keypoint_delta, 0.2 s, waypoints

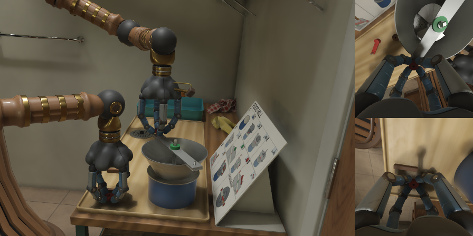R -171 511 789, -1 100 0, 77 1 -64, 22, tips 0 -20 178, 20 0 178, 0 21 177, -21 0 177. L -39 345 937, 0 100 0, 22 0 -98, 22, tips 0 20 179, 21 0 178, 0 -22 179, -21 0 179. Base. Camera 1337, 2 31 95, 100 -6 0

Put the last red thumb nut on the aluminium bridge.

R498478498511500492488500510t500508495i485500492m500486493r515500492 L500501500497499514504499485t501491495i492500495m499514493r511500494 B500500500
